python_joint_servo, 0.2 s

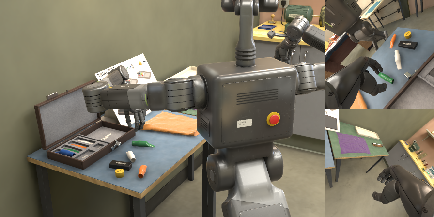R joints 65 82 -37 123 73 -89 46, 403 -379 281, 0 0 -100, 99 -17 1, 36, tips 15 21 125, 21 72 125, 4 73 125, -12 73 122, -27 75 109. L joints 76 47 -78 77 111 -108 -120, 423 287 90, 0 0 -100, 90 44 0, 36, tips 15 -21 125, 24 -72 125, 7 -72 125, -10 -40 66, -22 -39 60. Torso joints 303. Base. Camera -1264 649 862, 89 -26 -37, -29 -96 -2
right.servo_j([1.131, 1.426, -0.643, 2.154, 1.277, -1.555, 0.807])
right.gripper.move(0.036)
right.move_thumb(0.015, 0.021, 0.125)
right.move_index(0.021, 0.072, 0.125)
right.move_middle(0.004, 0.073, 0.125)
right.move_ring(-0.012, 0.073, 0.122)
right.move_little(-0.027, 0.075, 0.109)
left.servo_j([1.326, 0.822, -1.365, 1.347, 1.935, -1.884, -2.101])
left.gripper.move(0.036)
left.move_thumb(0.015, -0.021, 0.125)
left.move_index(0.024, -0.072, 0.125)
left.move_middle(0.007, -0.072, 0.125)
left.move_ring(-0.010, -0.040, 0.066)
left.move_little(-0.022, -0.039, 0.060)
torso.move(0.303)
base.move(0.000, 0.000, 0.000)

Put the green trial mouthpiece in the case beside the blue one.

right.move_index(0.021, 0.071, 0.125)
left.servo_j([1.412, 0.790, -1.518, 1.357, 1.949, -1.886, -2.246])
left.move_thumb(0.015, -0.022, 0.125)
left.move_ring(-0.010, -0.040, 0.065)
left.move_little(-0.021, -0.039, 0.060)
